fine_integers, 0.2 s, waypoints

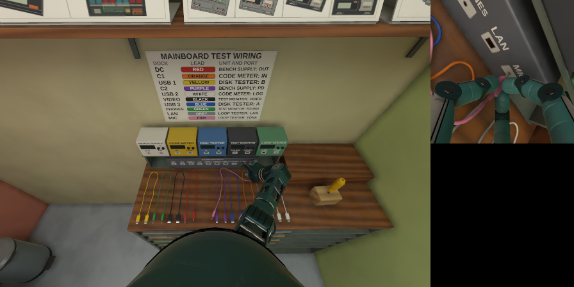R 599 -202 62, 73 0 -68, 34 -87 37, 7, tips 0 -13 152, 7 4 150, -12 7 152. Base. Head 0 50. Camera 106 0 848, 64 0 -77, 0 -100 0
59902,-20221,6189,26161,6943,11301,715,0,-1345,15183,742,428,15016,-1179,680,15227,0,0,0,6,8734

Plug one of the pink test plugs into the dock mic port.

60412,-20232,6065,26155,6941,11305,0,0,108,14433,-621,-379,14058,723,-521,13976,-8,0,1,0,8708
